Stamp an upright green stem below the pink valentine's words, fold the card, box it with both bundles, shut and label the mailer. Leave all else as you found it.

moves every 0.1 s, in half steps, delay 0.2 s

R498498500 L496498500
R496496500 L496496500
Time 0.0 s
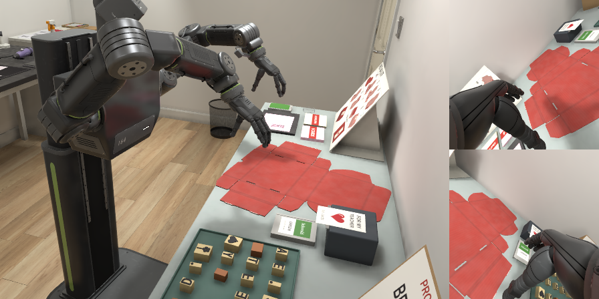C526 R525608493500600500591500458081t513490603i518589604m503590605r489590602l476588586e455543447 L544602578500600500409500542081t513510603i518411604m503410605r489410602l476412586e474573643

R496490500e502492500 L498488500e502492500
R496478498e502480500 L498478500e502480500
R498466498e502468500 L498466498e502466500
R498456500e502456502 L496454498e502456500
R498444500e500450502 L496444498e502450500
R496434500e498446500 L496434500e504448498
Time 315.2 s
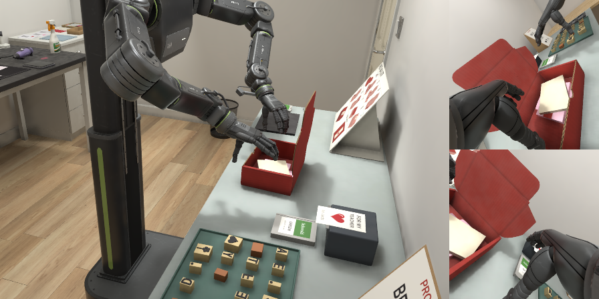C526 R530623491527596495594473480081t512481600i518597600m503597601r489598598l476594581e460552441 L550627555514596476452527583081t513509603i518411604m504413606r489420604l477427592e537550648

hold
hold
Lr500499500
R499500498499496498500t500510504i500492504m500495503r500495503l500490506 L495502491502500501500t500490501i500505501m500506500r500507500l500505503
R500500494499490496500t500515505i500487505m500489504r500489504l500486508 L492508471507498504500t500485501i500511501m500512500r500513500
R502502487500484492500t500514504i500486504m500488504r500488504l500488507 L489514453513496509500t500492501i500513501m500513501r500513500
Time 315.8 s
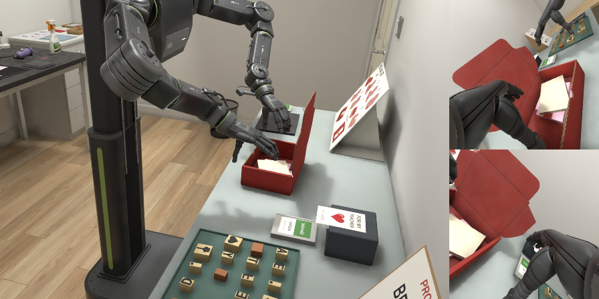C526 R530623491527596495594473481081t513482600i518597600m503597601r489598598l477594582e460552441 L550627555514596477452527583081t512510603i518411604m504411605r489410602l477415587e537550648

R503502482499480490500t500509502i500490502m500489502r500490502l500492504 L485516442517496510500t500495500i500504500m500506500r500505500l500503501e536480407
R505502482501478489500t500503501i500492501m500490501r500490501l500491502 L484518438520496511500t500497500i500503500m500504500r500503500l500502501
R505502482499478490500i500489500m500488500r500488500l500489501 L484518438520496511500t500490500i500502500m500501500l500503501
R506502484499476490500t500501500i500489500m500488500r500488500l500495500 L485518440519496509500t500499500i500501500m500502500l500502501
R506500484499478490500t500503500i500490500m500488500r500489500l500497500 L485518442517496510500t500501500i500501500m500501500
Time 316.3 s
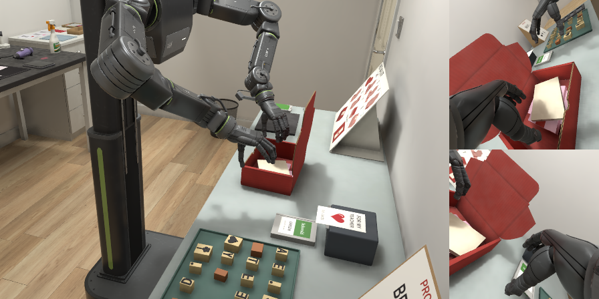C526 R531623488533595498594467492069t512497605i518578606m503580605r490580602l477572592e455550439 L547631545508599486448516584060t513497604i518424606m504424605r490424602l477422590e542549634

R506500486501478489500t500509499i500495500m500495500r500495500l500499500 L487524446517496510500
R506500486501478489500t500509500i500497500m500496500r500496500 L489534455513496509500e501500415
R506502484499478490500t500509500 L491546469510498505500e495518439
R506500484499478490500t500501500i500498500 L494554485e491534461
R503500489500482492500t500504500i500496500m500497500 L496552495
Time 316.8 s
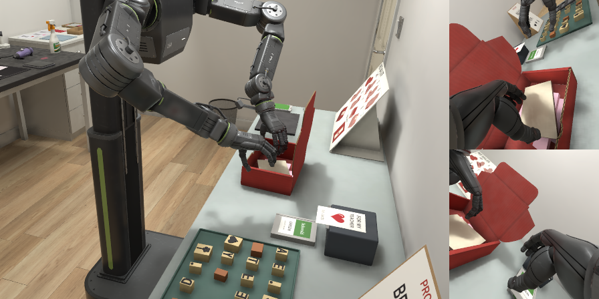C526 R533624485539592504592460507048t513506605i518567605m503567605r490567602l477568592e450549438 L545637534500600498445502584058t512496605i518425606m504425605r490425602l477424591e545547614

R500500494500488494500i500499500m500499500 L498542501
Rt500504500i500501500 L499532502
Ri500501500 L499526502
Rt500502500i500501500m500501500 L500520506500506500500e494526508
L505512511500516500500e497514520
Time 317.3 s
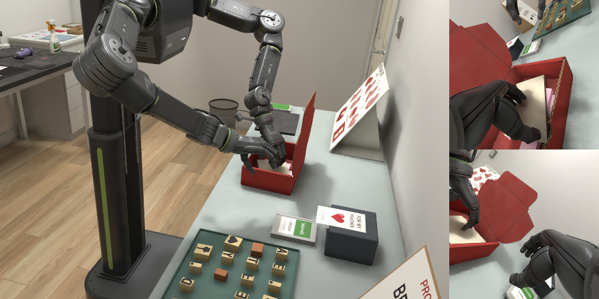C526 R534624482543590508588456516041t513511605i518565606m503565605r490567602l477568592e447549438 L545646533500600500445500584058t512496605i518425606m504425605r490425602l477424591e543553609

L509504518500524500500e502500520
L510504522500530500500e505484511
L513504523500532500500e507474504
L513502525500534500500
L513502525500534500500m499501501
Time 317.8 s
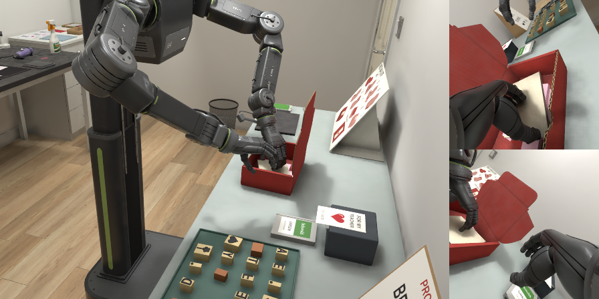C526 R534624482543590508588456516040t513513605i518565606m503566605r490567602l477568592e447549438 L546648534500600500457500590058t513496605i518425606m504425605r490425602l477424591e543555612

L513502525500534500500i500502500
L510502522501528502500
hold
Li500499500m499503500
Li500499500m499504500
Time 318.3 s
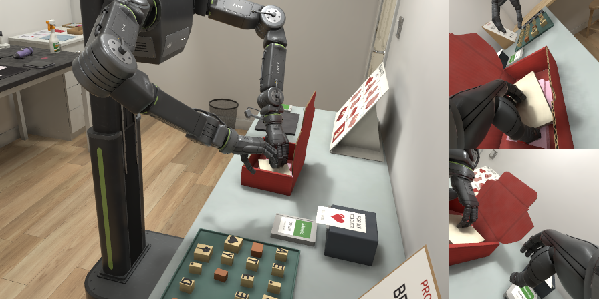C526 R534624482543590508588456516040t513513605i518565606m503566605r490567602l477568592e447549438 L548648538500600499479501598058t513496605i518426606m504423605r490425602l477424591e544550613

L500504506502500499500
Lm500504501
hold
R505500503498498501500
R536502502499486502500 Lm500504500
R570504503497472505500 L499508504m500505500
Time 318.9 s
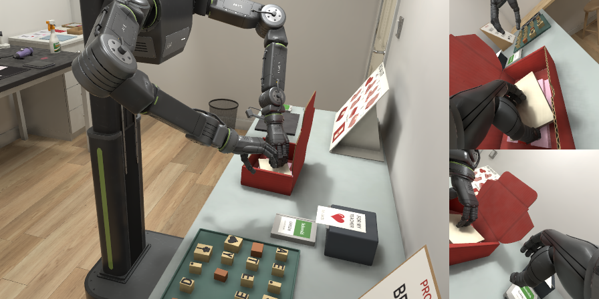C526 R534624482543590508588456516040t513513605i518565606m503566605r490567602l477568592e447549438 L549648539500600499481501598058t513496605i518425606m503424605r490425602l477424591e545549613

R597504504498462507500 L499510502
R607504505496456507500 L501510502
R611506504496456507500 L499510504
R599506503496460507500e557576540 L497514505
R548504515498472507500
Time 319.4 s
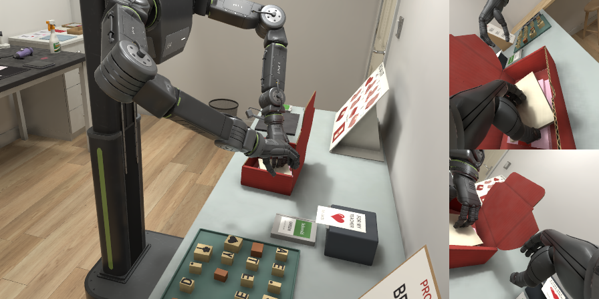C526 R550625483537591516584460536040t513513605i518565605m503566605r490567602l477568592e457552440 L549648538500600499481501598057t513496605i518426605m503426605r490425602l477424591e544550613

R489502528 Lm500500501
R449500531500496500500 Lm501499501
R434500529500502500500
R432506532500506500500 Lm501498502
R438512538500512500500 Li500499500m501498502
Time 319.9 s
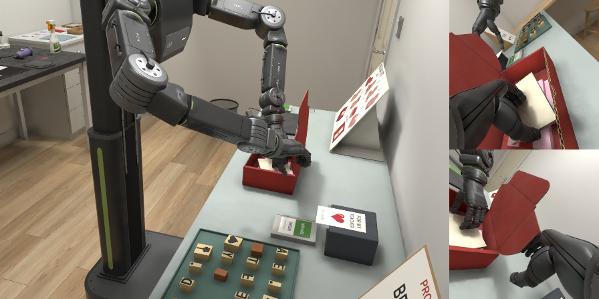C526 R553626487532593520579463549040t513513605i517565605m503566605r490567602l477568592e462559444 L549648538501600498480502598056t513496605i517426605m503428605r490425602l477424591e544550613

R445516547502518499500 Li500498500m501497502
R455516552500524500500 Lm501496502
R473508558500528500500 Lm501496502
R493498562499532502500 Lm501495502
R514490563499532502500i502499500e561504524
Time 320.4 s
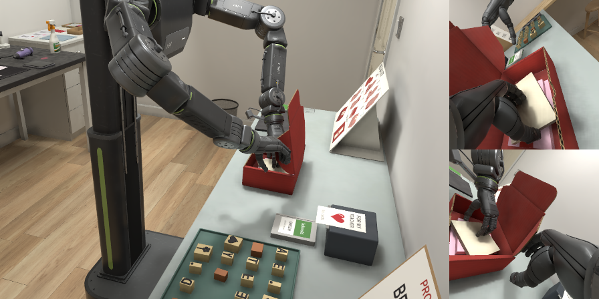C526 R542628496535592517583461540041t513513605i517567606m503566605r490567602l477568592e464549441 L549648538501600498480502598056t513496605i518425605m503428605r490425602l477424591e544551613

R528484563497530503500e560512527 Lm500495502
R540484559497526503500 Lm500494502
R542486552499522502500
R515496523498514501500
R479506491 Lm501494502
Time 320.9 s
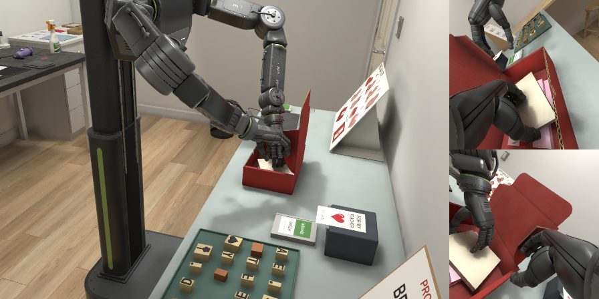C526 R546626507536593509590463521040t513513605i518564605m503566605r490567602l477568592e475550446 L549648538501600498480502598058t513496605i518424605m503427605r490425602l477424591e544551613

R454512461 Li500501500
R448516442e435500471
R463510427e435488471 Lm500494503
R479504425e443482475 Li500502500
R492500442i499500500 Lm500493503
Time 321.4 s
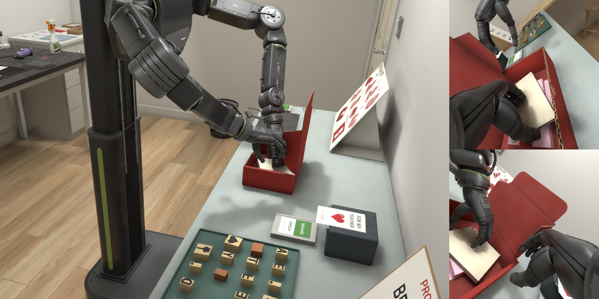C526 R541627503537593507591463517040t513513605i518565605m503565605r490567602l477568592e472551445 L549648538501600498480502598058t513496605i518424605m504426605r490425602l477424591e544551613

hold
Lm500493502
hold
hold
hold
